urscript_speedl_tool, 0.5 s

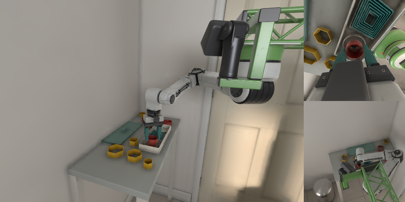R 17 379 705, -1 100 0, 95 1 32, 55. Camera 434, 1 25 97, 100 -4 0

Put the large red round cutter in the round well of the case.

speedl(in_tool([0.000, -0.001, 0.035, -0.01, 0.00, 0.00]), a=5)
rq_move(49)
